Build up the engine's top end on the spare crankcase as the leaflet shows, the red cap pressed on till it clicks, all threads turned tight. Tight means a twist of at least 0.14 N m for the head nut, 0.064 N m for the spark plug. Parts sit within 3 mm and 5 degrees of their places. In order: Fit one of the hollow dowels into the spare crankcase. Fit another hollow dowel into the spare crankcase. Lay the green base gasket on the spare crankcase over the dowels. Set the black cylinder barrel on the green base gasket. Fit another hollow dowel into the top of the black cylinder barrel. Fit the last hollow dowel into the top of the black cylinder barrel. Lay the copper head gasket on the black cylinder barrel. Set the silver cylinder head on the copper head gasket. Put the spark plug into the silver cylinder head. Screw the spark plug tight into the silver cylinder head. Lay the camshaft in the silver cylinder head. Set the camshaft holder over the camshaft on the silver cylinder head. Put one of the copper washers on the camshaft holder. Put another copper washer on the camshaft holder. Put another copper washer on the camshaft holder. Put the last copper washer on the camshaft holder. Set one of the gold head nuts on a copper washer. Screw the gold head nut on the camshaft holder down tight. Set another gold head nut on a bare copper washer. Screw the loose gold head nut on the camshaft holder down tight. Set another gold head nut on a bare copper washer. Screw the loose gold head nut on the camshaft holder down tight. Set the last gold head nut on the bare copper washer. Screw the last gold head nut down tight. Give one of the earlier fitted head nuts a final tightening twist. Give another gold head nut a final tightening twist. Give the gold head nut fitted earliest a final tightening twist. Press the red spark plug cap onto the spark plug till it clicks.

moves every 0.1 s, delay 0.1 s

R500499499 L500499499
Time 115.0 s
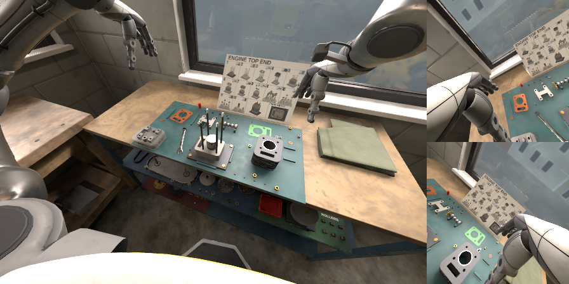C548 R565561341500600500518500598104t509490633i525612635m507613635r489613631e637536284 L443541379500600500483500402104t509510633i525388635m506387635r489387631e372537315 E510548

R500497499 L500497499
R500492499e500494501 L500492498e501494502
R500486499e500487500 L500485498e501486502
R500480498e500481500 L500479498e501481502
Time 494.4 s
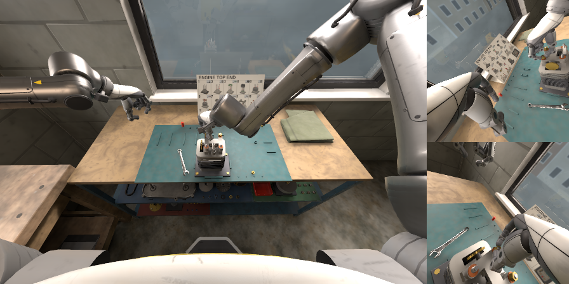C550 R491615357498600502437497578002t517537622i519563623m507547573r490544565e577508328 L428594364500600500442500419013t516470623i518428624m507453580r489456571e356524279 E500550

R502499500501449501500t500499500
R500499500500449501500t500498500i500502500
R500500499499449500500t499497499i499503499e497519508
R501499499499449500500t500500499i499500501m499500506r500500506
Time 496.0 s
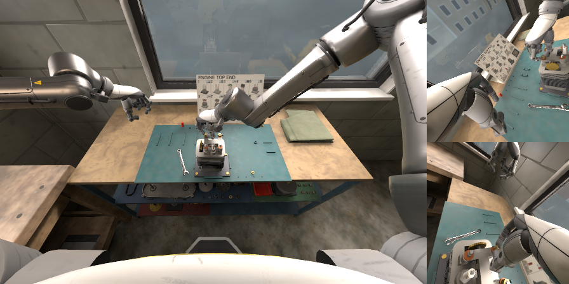C550 R491616357497600501433497574001t518538622i519562623m507547574r490544567e574507328 L427594364500600500442500419013t516470623i518428624m507453580r489456571e355524278 E500550

R501499498502518499500t500502499i500498499m500499500r500500501
R500499499502480499500t500499500i501500499m500500502r500500502e513505500
R501499500501458500500i501501499
R503500500500452500500
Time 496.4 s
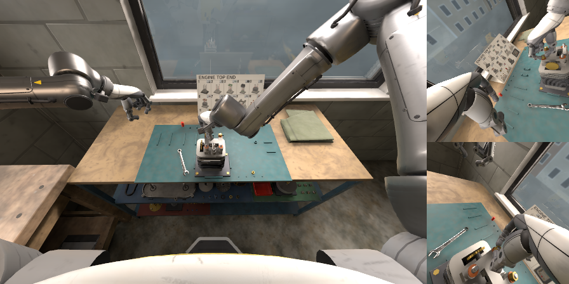C550 R492615357498600503438497579002t517536622i519563623m507546574r490543567e576507328 L428594364500600500442500419013t516470623i518428624m507453580r489456571e356524279 E500550

R502500500500452500500t500499500i500501500
R500499499499452500500t500498500i500502500
R500499499499451501500t500497500
R501499499499452501500t500498500e494524510
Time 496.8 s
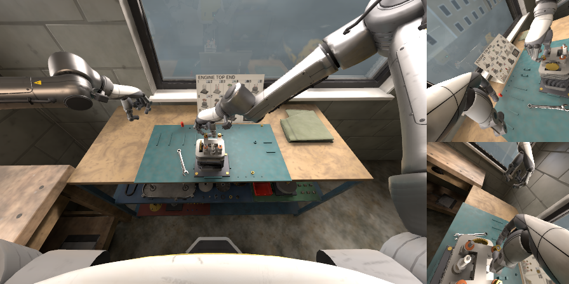C550 R491615357498600502402497520005t517534622i520565623m507547575r490544567e581513329 L427594364500600500442500419013t516470623i518428624m507453580r489456571e355524278 E500550

R502499499499468501500i499502500m500500502r500500502
R502499499499487500500i499502501m500500504r500500503
Ri499502501
Rm500500503r500500502
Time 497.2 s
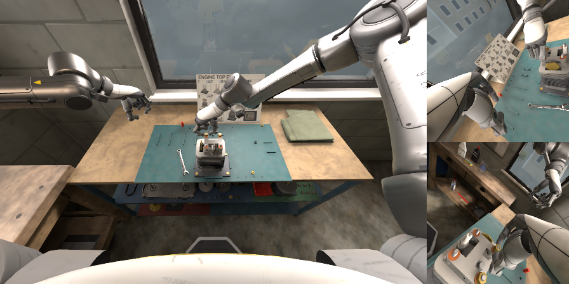C550 R491615357497600500402497482008t517533622i519568623m507547578r490543570e580516330 L427594364500600500442500419013t516470623i518428624m507453580r489456571e355524278 E500550

hold
hold
R501500500
R502500500
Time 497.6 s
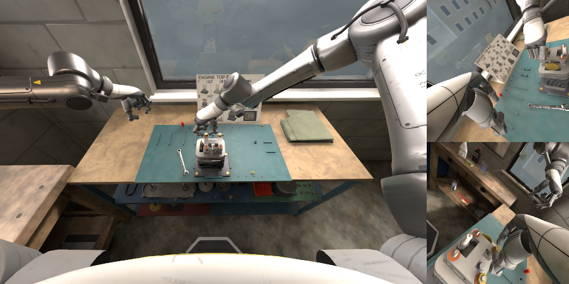C550 R491615357497600500402497482008t517533622i519568624m507546580r490543571e580517330 L427594364500600500442500419013t516470623i518428624m507453580r489456571e355524278 E500550

R502500499
hold
hold
hold
R500498499500488500500t501503500i500497500
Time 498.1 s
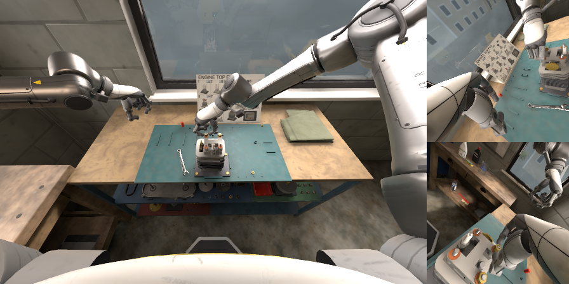C550 R491616357497600500402497482008t517533622i519568624m507546580r490543571e580517330 L427594364500600500442500419013t516470623i518428624m507453580r489456571e355524278 E500550

R500498498500475500500t501505500i500495500
R500498499500470500500
R500498499500475500500t500501500i500499500
R501499499499503500500t500503499i500496498m500501499r500500499
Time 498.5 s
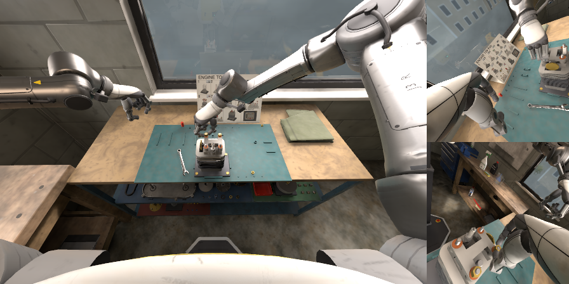C550 R491615357497600499413497451003t517537622i518565624m507546580r490543571e573520333 L427594364500600500442500419013t516470623i518428624m507453580r489456571e355524278 E500550

R501499498499532500500t500506498i501493497m500500497r500500497
R503498497500547500500t500508498i501493497m500500496
R503498497501551500500t501508498i501494498r500500497
R502498498501551500500t500508498i501494498m500500497r500500497
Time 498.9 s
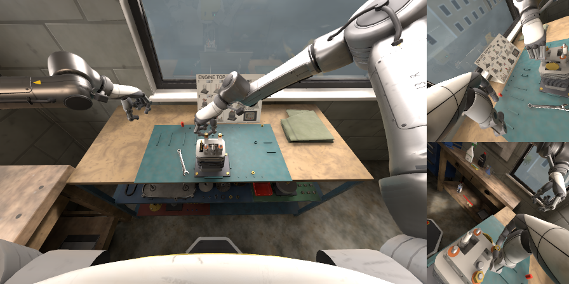C550 R491615357497600499400497494001t518538622i519563623m507547576r490543568e581514329 L428593364500600500442500419013t516470623i518428624m507453580r489456571e355524278 E500550

R501498498501551501500t500507497i501493497m500500497r500500497
R500499498501551501500t500508498m500500497r500500497
R501499498501551500500t500507497m500500497r500501497
R501498498501551499500t501507498i501495498m500500497r500501497e461484501
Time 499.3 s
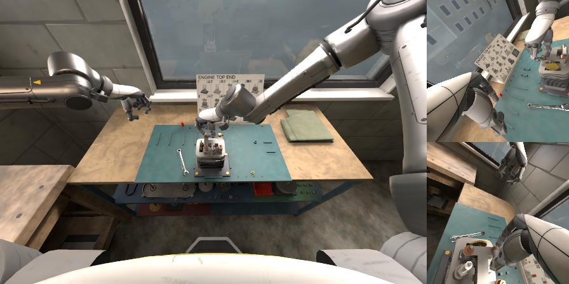C550 R491615357497600501423496563000t518538622i519562623m507547573r490544565e577507327 L427594364500600500442500419013t516470623i518428624m507453580r489456571e355524278 E500550

R501499498501544499500t501506498i501496498r500500498
R500499498501510499500t500502500i500499500m500500501r500499501e487497501
R500498499501473499500t500499500i500500499m500500502r500499502
R502499500501454500500i500501500
